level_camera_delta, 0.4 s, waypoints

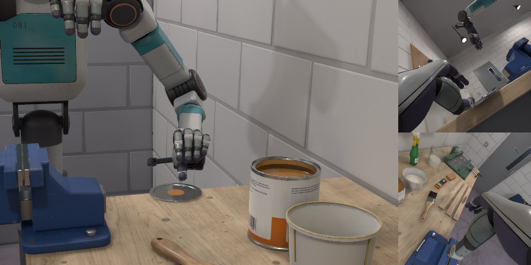R -158 55 824, 0 100 0, 30 0 -95, 93, tips 15 -10 122, 21 103 119, 4 105 123, -13 105 119, -28 101 98. L -25 345 1096, 2 30 -95, -1 95 30, 30, tips 15 -25 122, 21 -70 123, 4 -70 123, -12 -70 120, -27 -72 107. Camera 379, 1 24 97, 100 -2 0

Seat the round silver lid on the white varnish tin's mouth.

R500500500 L501527485475491498485t501491499i500508499m500506500r500506500l500507500
